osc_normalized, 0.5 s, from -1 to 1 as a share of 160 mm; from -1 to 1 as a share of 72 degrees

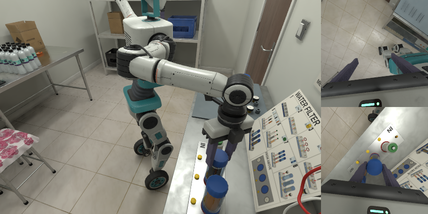R 47 -697 169, -1 0 -100, 100 -3 -1, 57. L 222 298 377, 0 0 -100, 0 -100 0, 128. Base. Camera -235 -951 633, 27 76 -59, 93 -36 -3

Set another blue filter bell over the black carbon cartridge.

[0.003, 0.001, -0.008, -0.015, -0.004, -0.727, 0.26, 0.000, 0.000, 0.000, 0.000, 0.000, 0.000, -1.00, 0.000, 0.000, 0.000]
